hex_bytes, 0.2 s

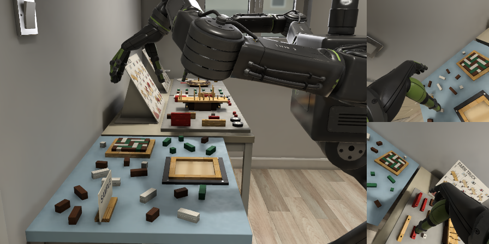R 60 204 1311, 7 100 -1, -100 7 7, 72, tips 15 -12 123, 16 105 124, 6 44 74, -10 40 66, -21 39 60. L -114 138 880, 0 100 0, 99 0 -11, 96, tips 15 12 123, 21 -106 124, 4 -106 125, -13 -107 122, -28 -104 102. Base. Camera 419, 0 28 96, 100 -1 0

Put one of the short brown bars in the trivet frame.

77C7BF90487C868696416800800800800800800800800800800800800800800800800800800800800800000800800800800800800800800800800800800800800800800800800
